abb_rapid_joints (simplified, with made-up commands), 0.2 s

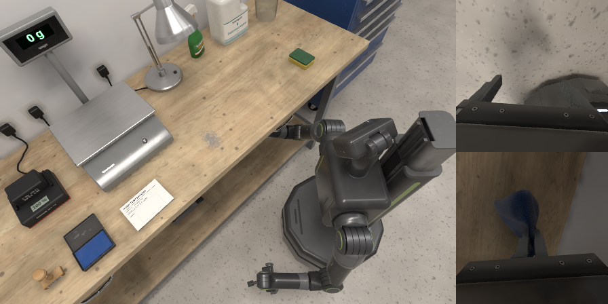R joints 9 34 109 17 -87 -55, 525 -422 373, 50 -23 -84, 76 -35 55, 8. L joints -1 15 91 26 -106 10, 331 296 172, -27 -17 -95, 17 -98 13, 110. Torso joints 226. Camera 444 473 1743, 8 -51 -85, -100 -2 -8
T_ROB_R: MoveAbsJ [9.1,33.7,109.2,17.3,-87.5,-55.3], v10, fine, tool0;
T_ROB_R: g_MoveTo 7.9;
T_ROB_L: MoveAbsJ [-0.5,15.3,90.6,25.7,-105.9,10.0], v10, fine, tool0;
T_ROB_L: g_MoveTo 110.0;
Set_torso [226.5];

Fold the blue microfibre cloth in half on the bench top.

T_ROB_R: MoveAbsJ [3.7,31.2,114.3,12.7,-85.2,-54.7], v200, fine, tool0;
T_ROB_R: g_MoveTo 4.1;
